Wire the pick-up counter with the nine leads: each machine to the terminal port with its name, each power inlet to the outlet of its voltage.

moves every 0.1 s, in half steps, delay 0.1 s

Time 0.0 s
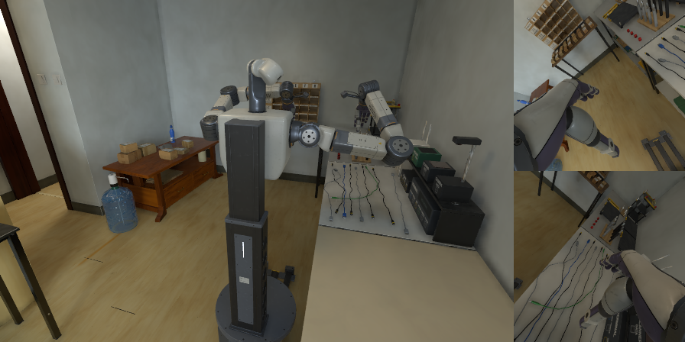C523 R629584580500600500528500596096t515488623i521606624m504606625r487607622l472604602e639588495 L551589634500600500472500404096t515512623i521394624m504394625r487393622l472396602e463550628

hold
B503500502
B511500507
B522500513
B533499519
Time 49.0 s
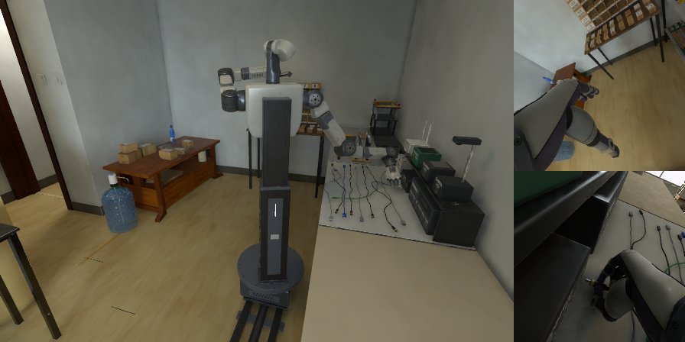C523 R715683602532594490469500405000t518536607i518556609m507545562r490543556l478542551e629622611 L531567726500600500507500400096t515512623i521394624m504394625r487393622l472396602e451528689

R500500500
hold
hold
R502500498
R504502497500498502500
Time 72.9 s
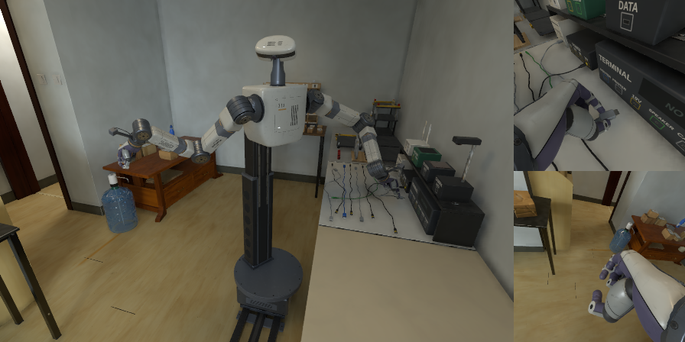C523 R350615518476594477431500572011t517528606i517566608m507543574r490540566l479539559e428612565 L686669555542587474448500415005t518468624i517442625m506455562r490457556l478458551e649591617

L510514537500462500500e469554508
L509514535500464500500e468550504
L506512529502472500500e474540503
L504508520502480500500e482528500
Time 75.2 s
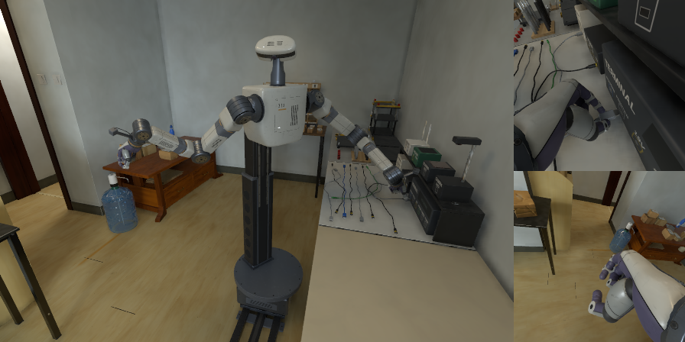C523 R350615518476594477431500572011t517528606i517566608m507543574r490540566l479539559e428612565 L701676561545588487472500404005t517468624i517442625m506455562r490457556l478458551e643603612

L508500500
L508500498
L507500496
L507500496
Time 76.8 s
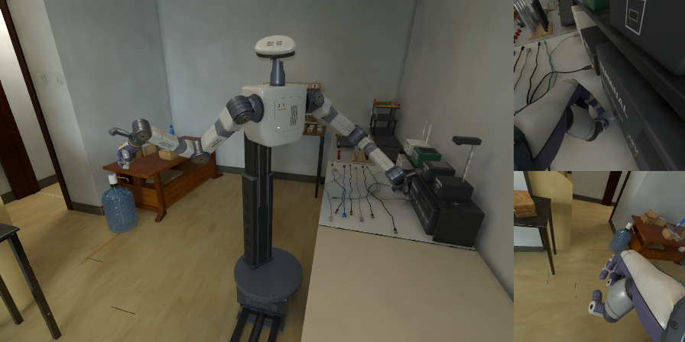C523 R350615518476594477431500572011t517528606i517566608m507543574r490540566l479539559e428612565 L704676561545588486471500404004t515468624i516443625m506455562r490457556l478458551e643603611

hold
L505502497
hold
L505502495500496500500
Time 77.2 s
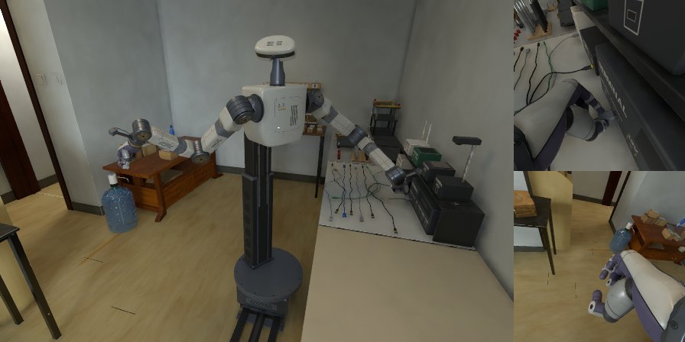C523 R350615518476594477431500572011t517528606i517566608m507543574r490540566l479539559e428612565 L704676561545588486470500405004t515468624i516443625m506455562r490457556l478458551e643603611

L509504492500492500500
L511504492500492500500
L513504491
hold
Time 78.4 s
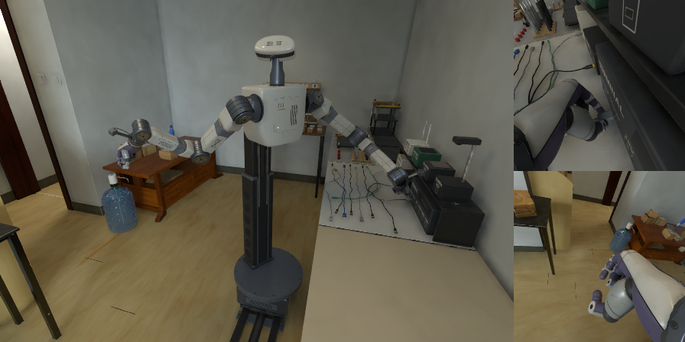C523 R350615518476594477431500572011t517528606i517566608m507543574r490540566l479539559e428612565 L704677560545589489475501403004t513467624i516442625m506455562r490457556l478458551e642604608

L511500492
L511506492
L511510494
L509512494
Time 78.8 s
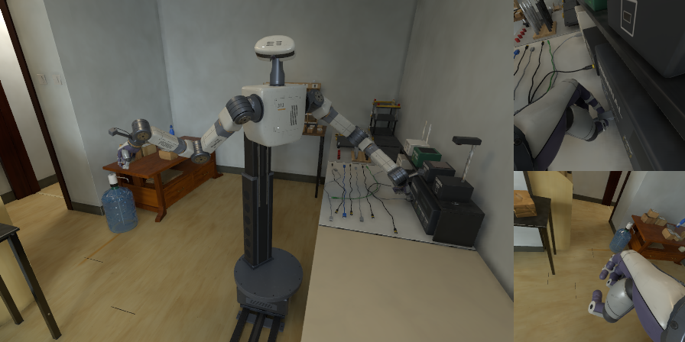C523 R350615518476594477431500572011t517528606i517566608m507543574r490540566l479539559e428612565 L705676560545589489475501403004t514467624i516442625m506455562r490457556l478458551e643604608

L507506494
L507500494
L509496494
L509494494
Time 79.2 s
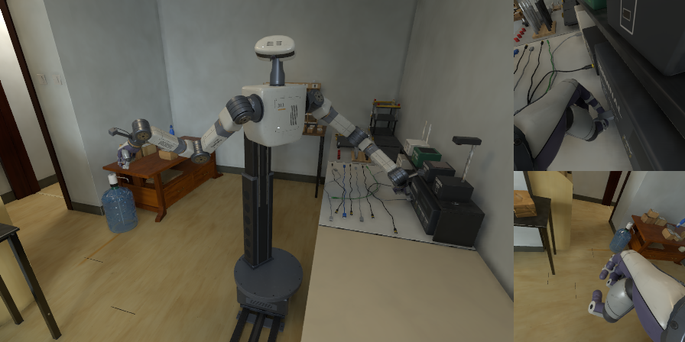C523 R350615518476594477431500572011t517528606i517566608m507543574r490540566l479539559e428612565 L705677560545589489475501403004t514467624i516442625m506455562r490457556l478458551e642604608

L507500494
L507506494
hold
hold
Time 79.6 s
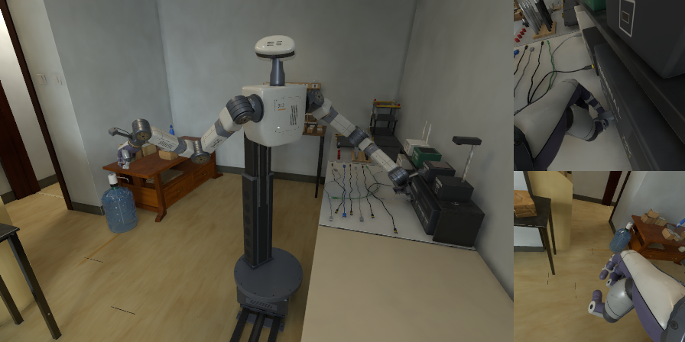C523 R350615518476594477431500572011t517528606i517566608m507543574r490540566l479539559e428612565 L705676560545589489475501403004t514467624i516442625m506455562r490457556l478458551e642604608

hold
L509504494
L511504494t509464482
hold
hold
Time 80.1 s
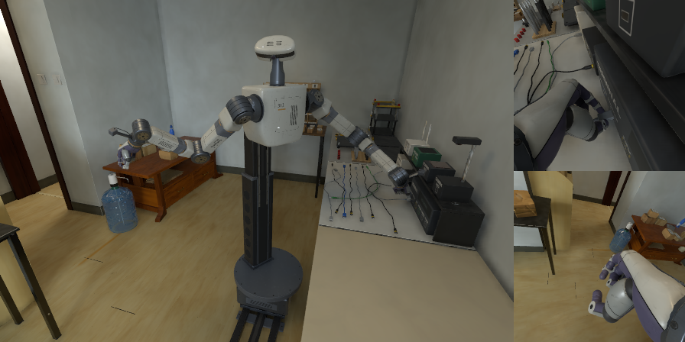C523 R350615518476594477431500572011t517528606i517566608m507543574r490540566l479539559e428612565 L705677560545589489475501403004t514467624i516442625m506455562r490457556l478458551e642604607

L505504495
L502502498
L498502498
L494500499
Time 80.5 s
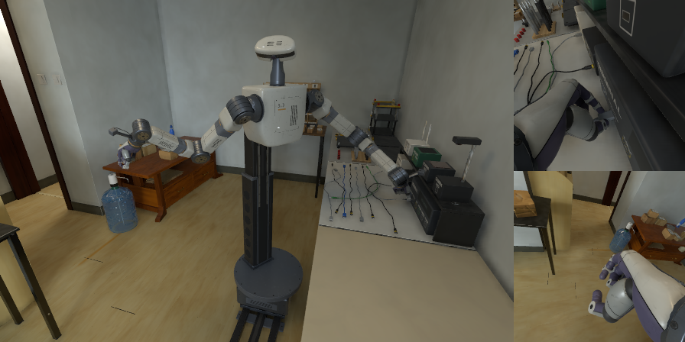C523 R350615518476594477431500572011t517528606i517566608m507543574r490540566l479539559e428612565 L705677560545589489475501403004t515467624i516442625m506455562r490457556l478458551e642604608

hold
hold
hold
L498500500t504480493i504519492
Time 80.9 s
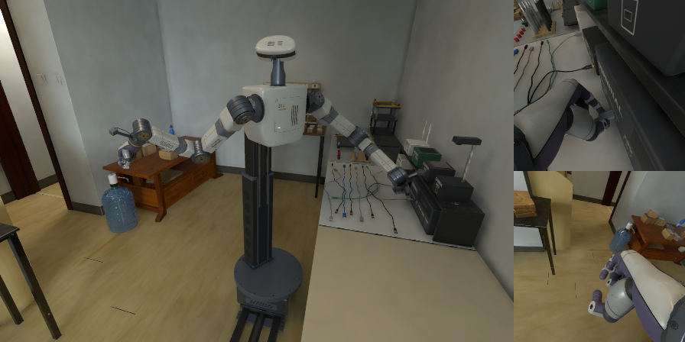C523 R350615518476594477431500572011t517528606i517566608m507543574r490540566l479539559e428612565 L704677560545588488474500403004t516468624i516443625m506455562r490457556l478458551e642604609

Lt499500500i500501500
L498500500t500502500i499498500
Lt499504500i497497500
Lt499506499i498493499m500500502r500501502l500501501
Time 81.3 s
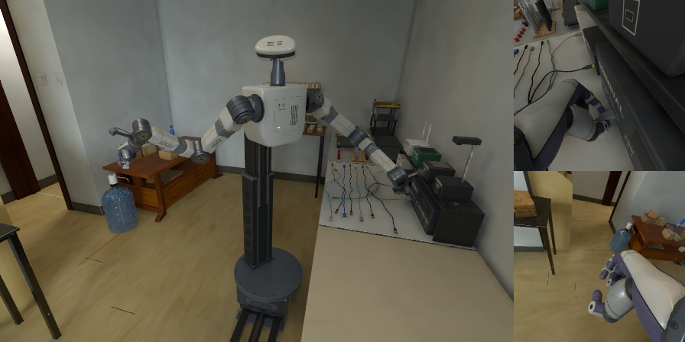C523 R350615518476594477431500572011t517528606i517566608m507543574r490540566l479539559e428612565 L704677560545588488474500403008t517470624i517440626m506455562r490457556l478458551e642604609

Lt499506500i498492499m500503504r500504504l501503503
Lt499503500m500501505r500501505l501502506
Li499498501m500501508r500501503l501502505
Li500500501r500499504l500500502
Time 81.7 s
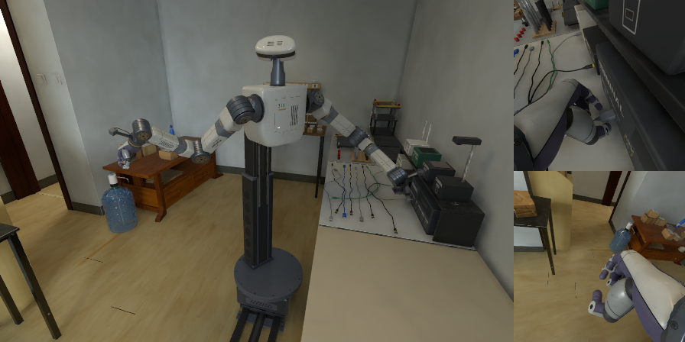C523 R350615518476594477431500572011t517528606i517566608m507543574r490540566l479539559e428612565 L704677560545588488474500403016t516475624i515432625m506456567r490459560l478460555e642604609

Lt499499500m500500505r500499503l500500502
Lr500499503
Lm500500502r500500502
L500496500l500500502
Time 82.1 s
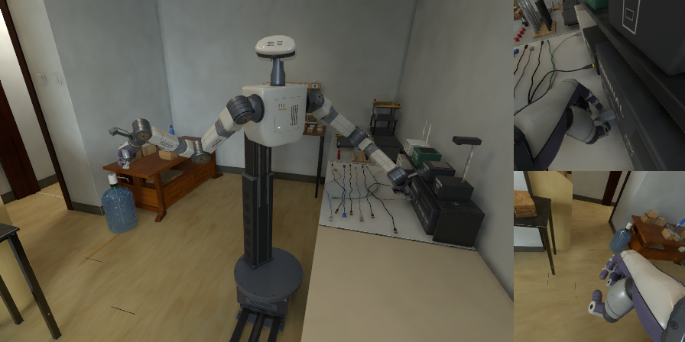C523 R350615518476594477431500572011t517528606i517566608m507543574r490540566l479539559e428612565 L704677560545589488474500403015t515475624i515432626m506457573r490458564l478461558e642604609

L496490501r500501501
L491480504r500501501l501500501e509486514
L481468506
L466456511r500501501
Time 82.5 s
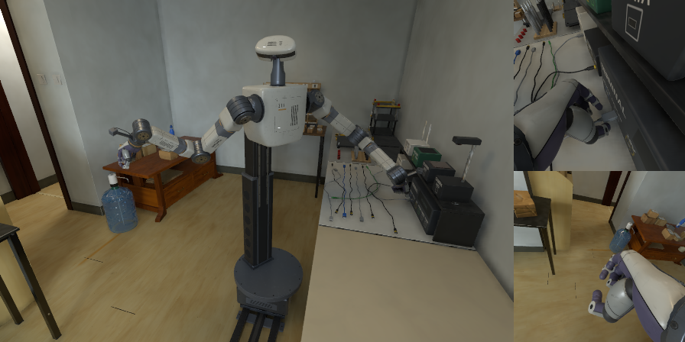C523 R350615518476594477431500572011t517528606i517566608m507543574r490540566l479539559e428612565 L703674560545588488475500403015t515474624i515432626m506457574r490459565l479461559e643603610

L448450515
L442454518
L448464517
L464478512
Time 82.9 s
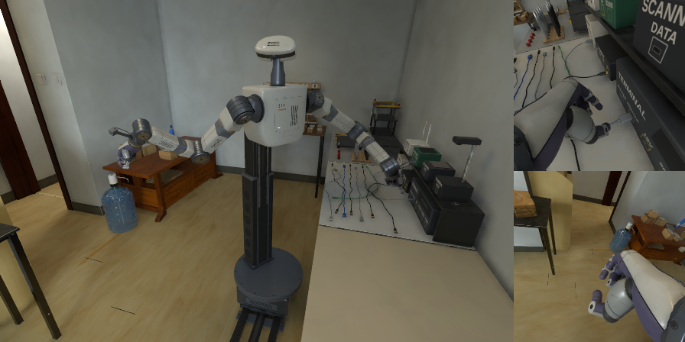C523 R350615518476594477431500572011t517528606i517566608m507543574r490540566l479539559e428612565 L691664564545588488474500403015t515474624i515432626m506457574r490460566l479461559e644598620

L483490506
hold
hold
hold
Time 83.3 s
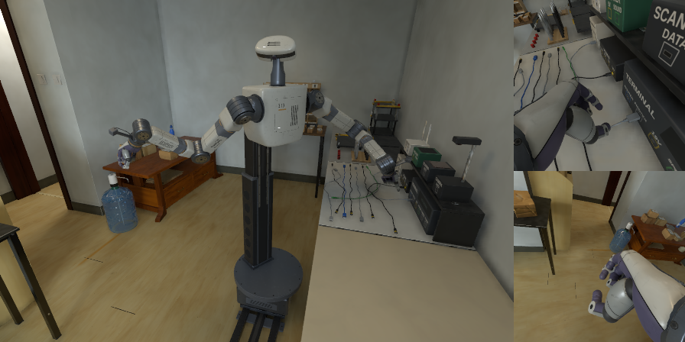C523 R350615518476594477431500572011t517528606i517566608m507543574r490540566l479539559e428612565 L689662564545589488474500403015t515474624i515432626m506457574r490460566l479461559e644598621

hold
Lt500501500i500498500
Lt500509502i499489502
Lt500522502i499476501
Lt500531500i500469498
Lt501528497i501475496
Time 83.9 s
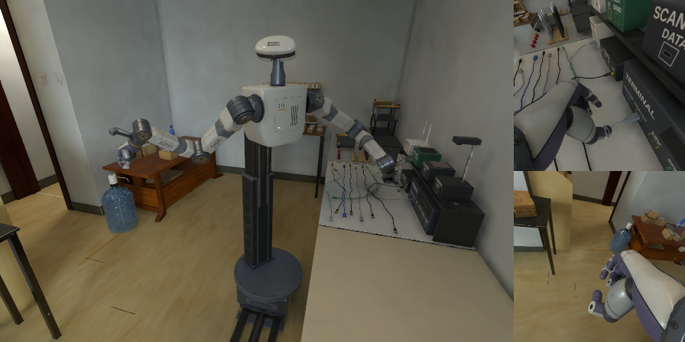C523 R350615518476594477431500572011t517528606i517566608m507543574r490540566l479539559e428612565 L689662564545589488474500403030t515484626i514420628m506457574r490460566l479461559e644598621

Li501486497
Lt500508498
hold
hold
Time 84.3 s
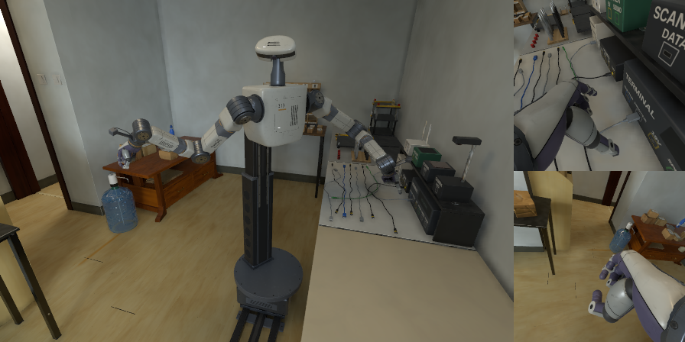C523 R350615518476594477431500572011t517528606i517566608m507543574r490540566l479539559e428612565 L689662564545589488474500403072t515512623i515395624m506457574r490460566l479461559e644598621

hold
L494500491500506500500t500488502i500511502
L488500482500514500500
L481498467500526500500t500487501i500514499
L477496458500534500500t500491496i500511492
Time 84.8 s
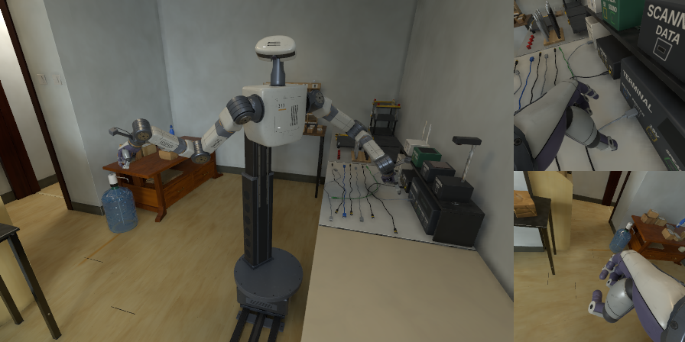C523 R350615518476594477431500572011t517528606i517566608m507543574r490540566l479539559e428612565 L687662561544589484465500406053t515500625i515407626m506457574r490460566l479461559e644598621

L474494452500536500500t500491491i500511486e504492499
L472496453500538500500t501489484i501511484e506490499
L474498452500538500500t501491486i501510490
L474502452500538500500t501488490i501510495
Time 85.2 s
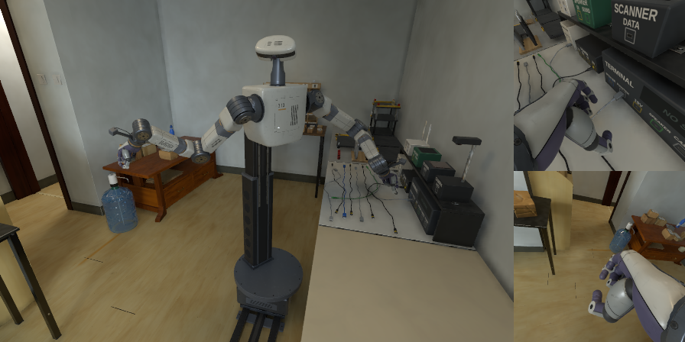C523 R350615518476594477431500572011t517528606i517566608m507543574r490540566l479539559e428612565 L682661551538589474442501419031t516486611i516423608m506457574r490460566l479461559e645597621

L473506450498538500500t501488496i501510499
L472510451498538500500i501505500
L473512450500538500500t501493499i501505500
L473512450500538500500t500500499i501504499r500500499
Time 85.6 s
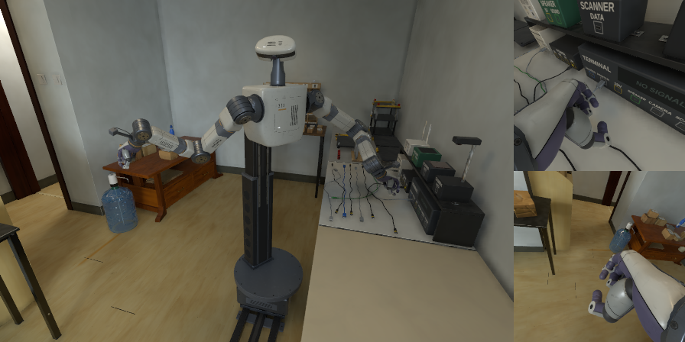C523 R350615518476594477431500572011t517528606i517566608m507543574r490540566l479539559e428612565 L676663540530589464422500437015t517474606i517432608m506457574r490460566l479461559e645598620

L473512450500538500500t500503500i500502500r500499500
L474512452498538500500t500499500
L474512452498538500500e503498493
L476512452500538500500t500498500i500502500e504496491
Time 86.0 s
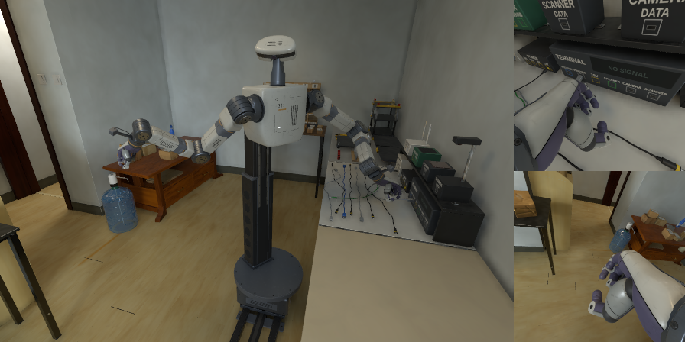C523 R350615518476594477431500572011t517528606i517566608m507543574r490540566l479539559e428612565 L670666530519588457408500460013t517473606i518434607m506457574r490459566l479461559e645598618

L475512450500538500500t501491497i502510496m500500498r500500498l500500499e504498489
L473512450500538500500t500499500i500499500m500500501r500501500l500500501
L473516450500540500500i499497501m500500501l500500501
L475518450500538500500r500500501l500500501
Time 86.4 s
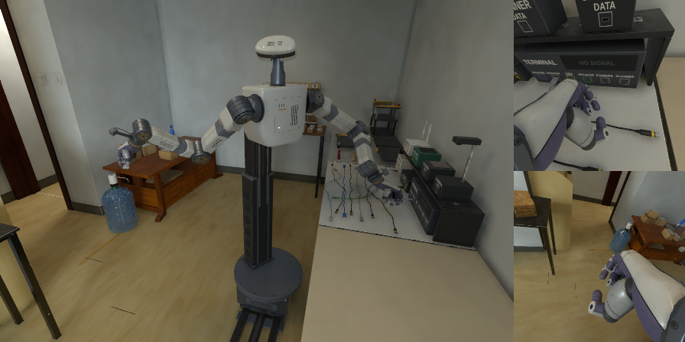C523 R350615518476594477431500572011t517528606i517566608m507543574r490540566l479539559e428612565 L665668520508589454401500483007t518469605i518438606m506457574r490460566l479461559e645598616

L475522450498538500500
L475526450498538500500
L473528450500538500500
L476526452500536500500e500504471
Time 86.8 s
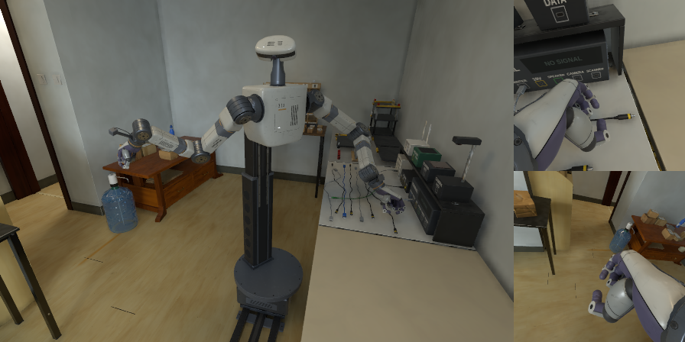C523 R350615518476594477431500572011t517528606i517566608m507543574r490540566l479539559e428612565 L659673510495588453401500510011t517472606i517435608m506457574r490460566l479461560e645600613

L482520461500528500500e503500475
L486516472500520500500
L493508487500510500500
L497502496
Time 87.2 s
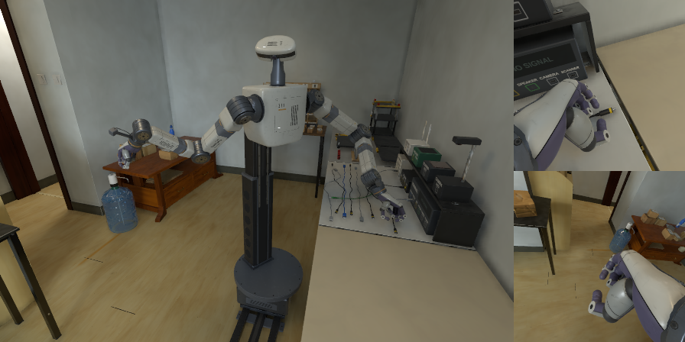C523 R350615518476594477431500572011t517528606i517566608m507543574r490540566l479539559e428612565 L655677503487589455404500528011t517472606i517435608m506457574r490460566l479461560e645601607

hold
hold
L509512492
L515526485498500500500
L520536480498502500500
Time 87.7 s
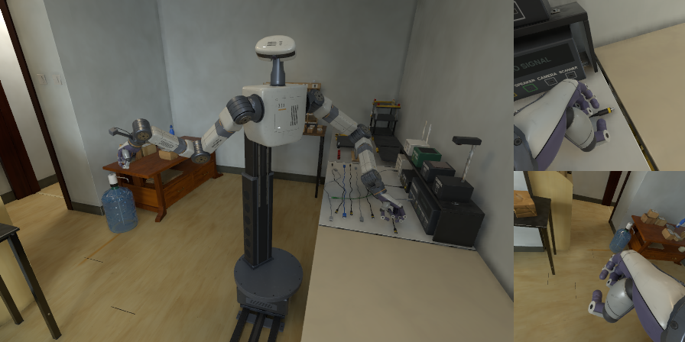C523 R350615518476594477431500572011t517528606i517566608m507543574r490540566l479539559e428612565 L656678502487589455404500529011t517472606i517435608m506457574r490460566l479461560e644602606

L521538481
L514532487
L505526495
L500518500
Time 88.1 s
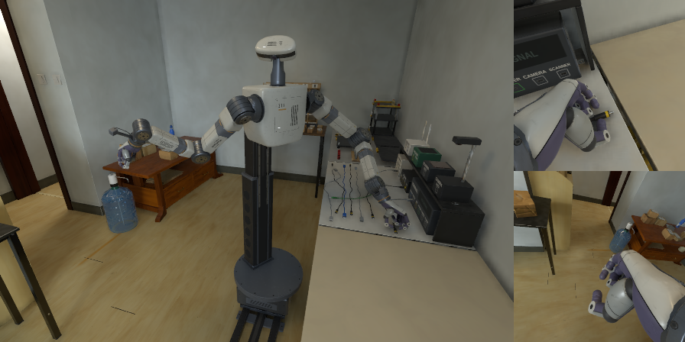C523 R350615518476594477431500572011t517528606i517566608m507543574r490540566l479539559e428612565 L660685498486588455405500530011t517472606i517435608m506457574r490460566l479461560e642605602

L498514500
hold
hold
hold
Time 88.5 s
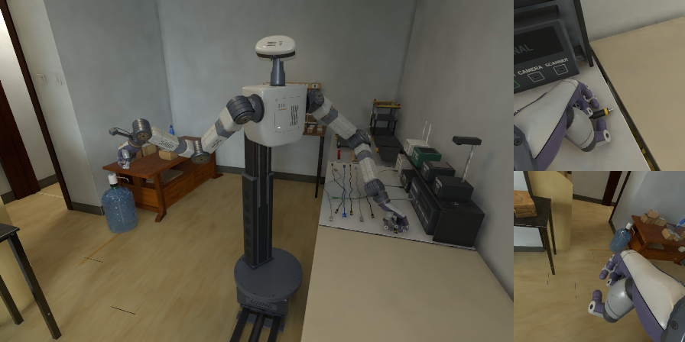C523 R350615518476594477431500572011t517528606i517566608m507543574r490540566l479539559e428612565 L659688498486588455405500530011t517472606i517435608m506457574r490460566l479461560e641607601

L500502500
Lt500495500i500505500
hold
Li501505500
Li501505500
Li501505500
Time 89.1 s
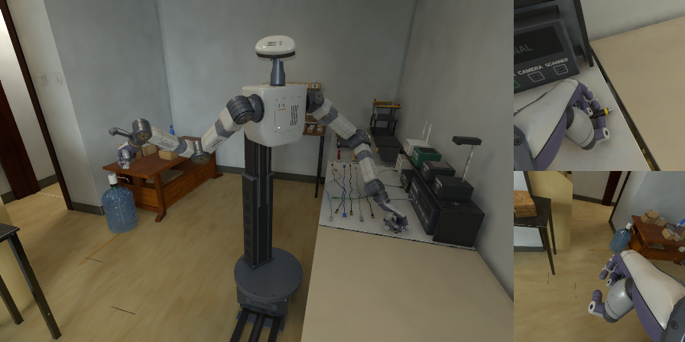C523 R350615518476594477431500572011t517528606i517566608m507543574r490540566l479539559e428612565 L659688498486588455404500530004t518467606i518440608m506457574r490460566l479461560e641607601

Lt500498500i500505500
Lt500501500i499500500
Lt501489494i502511493m500500498r500500498l500500498
Lt503477485i505521484m500500497r500500497
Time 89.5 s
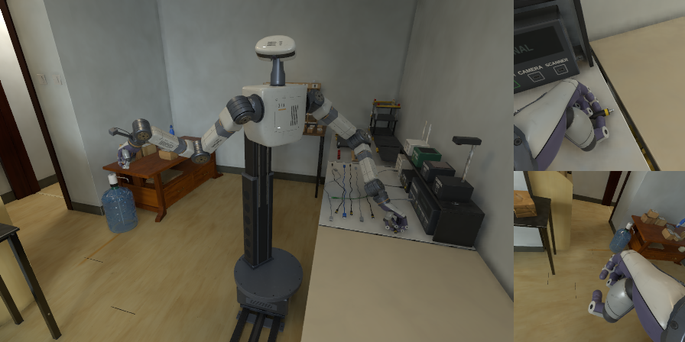C523 R350615518476594477431500572011t517528606i517566608m507543574r490540566l479539559e428612565 L659688498486588455404500530002t518467606i518443608m507457574r490460566l479461560e641607601

L500502500t505470477i507526476m500500497l501500497
Lt504474481i506524480m500500497r500500497
L502498500t503476484i505523483m500500497r500500497l501499497
L502494500t503478486i505522484m500500497r500500497
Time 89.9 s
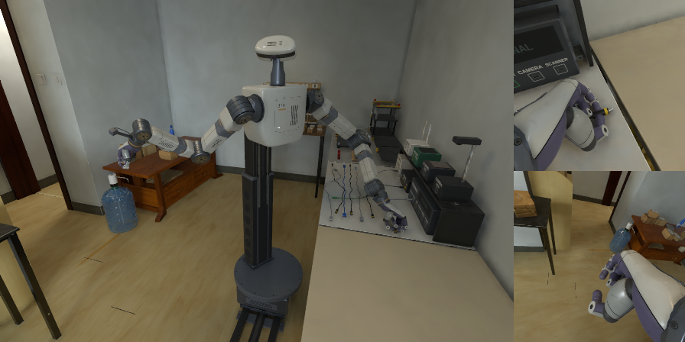C523 R350615518476594477431500572011t517528606i517566608m507543574r490540566l479539559e428612565 L659688498486588455405500530000t518464605i519443607m507457571r490460563l479461557e641607601

L502486500m500500497r500500497l500500498
L500476500t502482488i504519486m500500497r500500497l500500498
L500466500t501486492i503516490m500500497l500500498e515478505
L500464498m500500497r500499497l500499498
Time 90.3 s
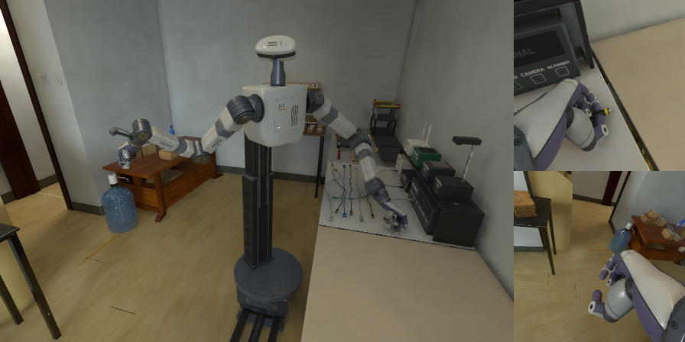C523 R350615518476594477431500572011t517528606i517566608m507543574r490540566l479539559e428612565 L660684498486588455404500530000t518464606i519444608m507457566r491460559l479460554e643605602

L502476500m500500497l500499498
L500492500
Lt502485491m500499499r499499499l500499499
hold
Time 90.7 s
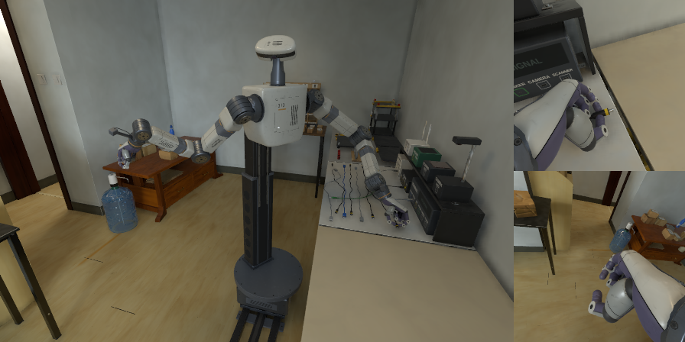C523 R350615518476594477431500572011t517528606i517566608m507543574r490540566l479539559e428612565 L660680498486588455404500530000t518465606i519444608m507457563r491459557l479459552e644603602

hold
L502494508500494500500m500499500r500498500
L508486517502486500500
L514476528502476500500
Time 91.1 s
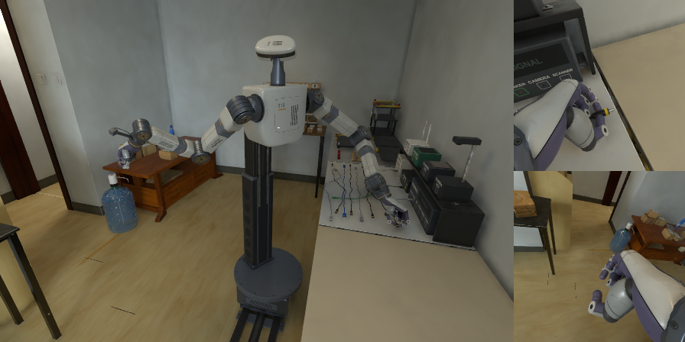C523 R350615518476594477431500572011t517528606i517566608m507543574r490540566l479539559e428612565 L660680499487588455404500528000t518465606i519444608m507456563r490458556l478458551e644603603

L517468535502468500500
L518464539502464500500
L518462539504462501500t502484490i503516488
L518468539504462501500t503480487i504519485
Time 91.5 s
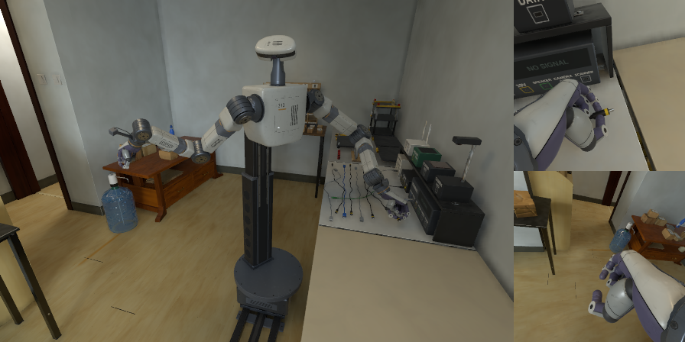C523 R350615518476594477431500572011t517528606i517566608m507543574r490540566l479539559e428612565 L664673506498589454400500505000t518465606i519444608m507455563r490457556l478458551e644601608

L518472539504464501500t503477484i505522482e506492507
L519482541502464500500t504475482i506524480e503496504
L520490539502462500500t505472479i507526477
L520498539504462501500t504475482i506524480m500500499r500500499l500500499
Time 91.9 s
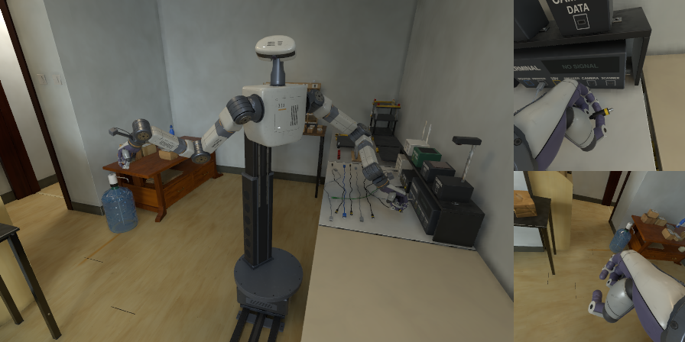C523 R350615518476594477431500572011t517528606i517566608m507543574r490540566l479539559e428612565 L667668514508590457402500482000t518464606i519444608m507455563r490457556l478458551e645600609

L521498541504462501500t503479486i505521484m500499498r499499498l500499498
L521498541504462501500t502483489i504518487
L520498539502462502500t502486491i504515489
L520498539502462502500m500500501l500501501e500502492
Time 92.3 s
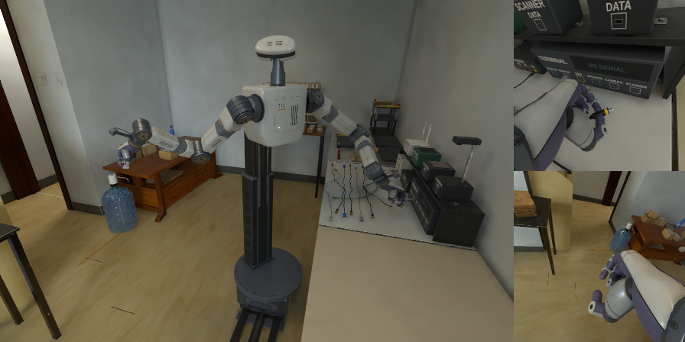C523 R350615518476594477431500572011t517528606i517566608m507543574r490540566l479539559e428612565 L672668522518591462410500456000t518464606i519444608m507454561r490456555l478457549e644602609

L520498539502462502500i503515490m500501501r500500501
L522496538502462502500
L520498539503462504500
L521502541503462504500
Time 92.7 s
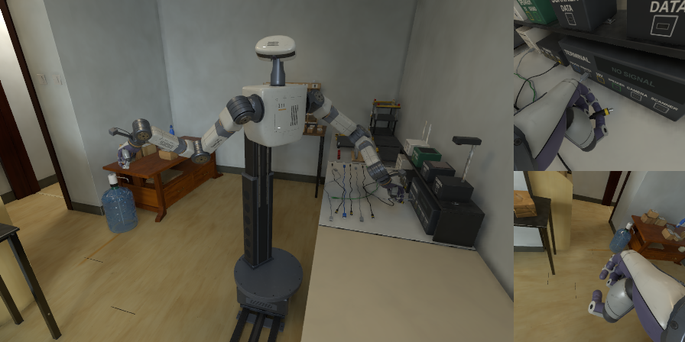C523 R350615518476594477431500572011t517528606i517566608m507543574r490540566l479539559e428612565 L677667532527592471427499431000t518465606i519444608m507455562r489456555l477458550e643603608

L520506539502462502500
L522516538502462502500
L520526539503462504500
L522532538503464504500
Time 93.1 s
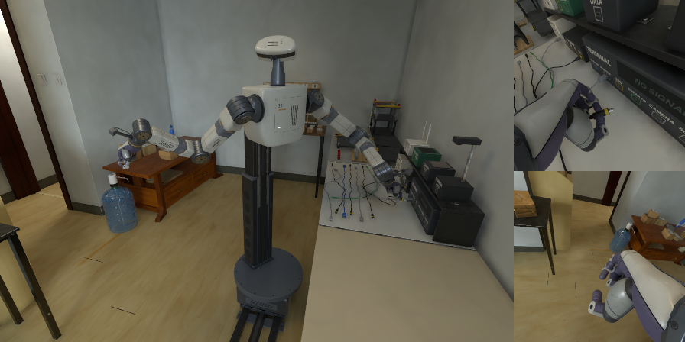C523 R350615518476594477431500572011t517528606i517566608m507543574r490540566l479539559e428612565 L681668539532592479446499416000t518465606i519444608m507455562r489456556l477458550e642604607

L522532536502464502500
L523532534502466502500e494508481
L528530527500470502500
L539530510500480502500
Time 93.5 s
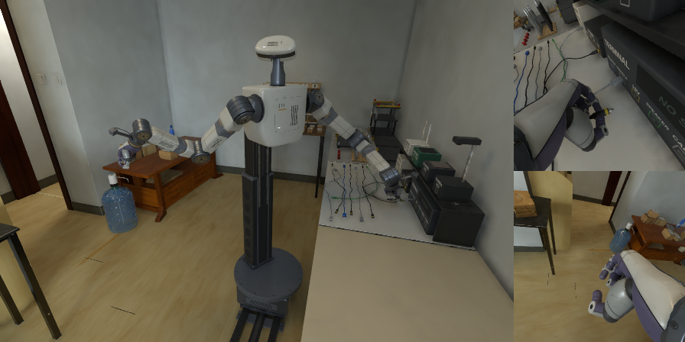C523 R350615518476594477431500572011t517528606i517566608m507543574r490540566l479539559e428612565 L686676548534593490471500404000t518465606i519444608m507455562r489456556l477458550e640607602

L546528497
L545520489500498500500t502484490i503516488r500501500
L539512490t503481488i504519486
L527504492t503478485i505522483
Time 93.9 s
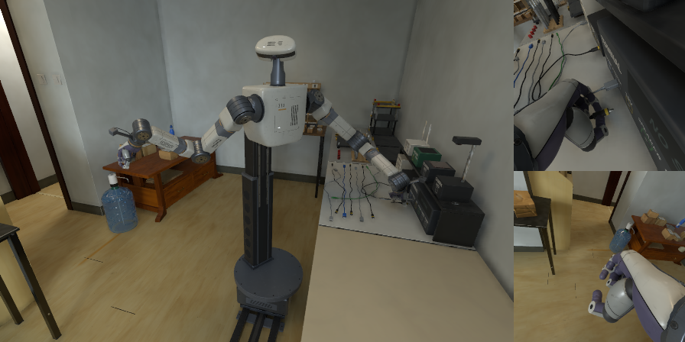C523 R350615518476594477431500572011t517528606i517566608m507543574r490540566l479539559e428612565 L694681548534594492478500403000t518465606i519444608m507455562r490456556l477458550e640608596

L517500494t502481488i504519486r500499499
L507498496t501485492i503515490
L504500499
hold
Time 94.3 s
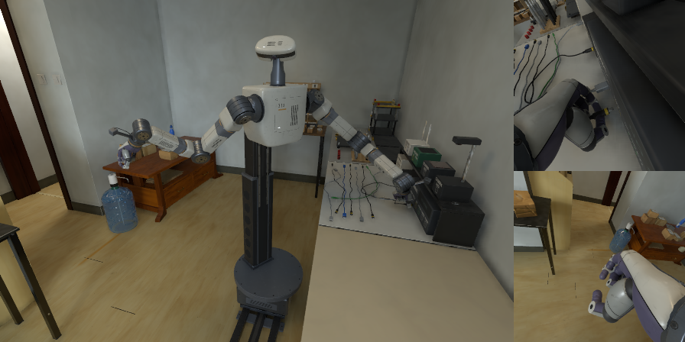C523 R350615518476594477431500572011t517528606i517566608m507543574r490540566l479539559e428612565 L698681546534594492478500403000t518464606i519444608m507455562r490456555l477458550e640608593

hold
hold
hold
hold
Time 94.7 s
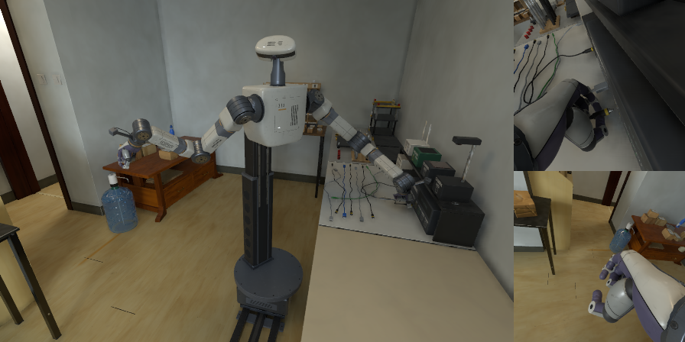C523 R350615518476594477431500572011t517528606i517566608m507543574r490540566l479539559e428612565 L698681547534594492478500403000t518465606i519444608m507455562r490456555l477458550e640608593

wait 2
L504498499500502500500
L508496498500504502500
L510496498500504502500
L510500498
